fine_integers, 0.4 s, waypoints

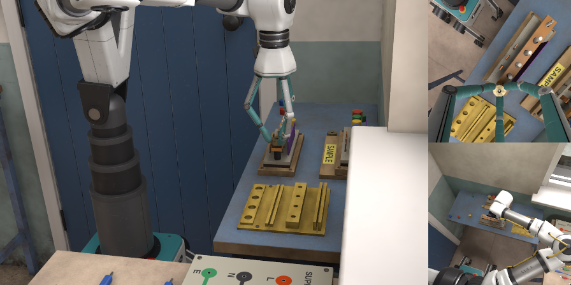R 492 -195 80, 0 0 -100, 99 10 0, 17, tips 0 -15 198, 13 7 199, -13 8 199. Base. Camera 668 -1287 569, -25 88 -41, 97 25 -7
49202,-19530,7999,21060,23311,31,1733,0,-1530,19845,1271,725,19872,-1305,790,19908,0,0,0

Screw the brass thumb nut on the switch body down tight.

49208,-19607,7987,29844,9838,14,254,0,-87,19370,-909,-46,19028,690,-412,19012,7,0,0
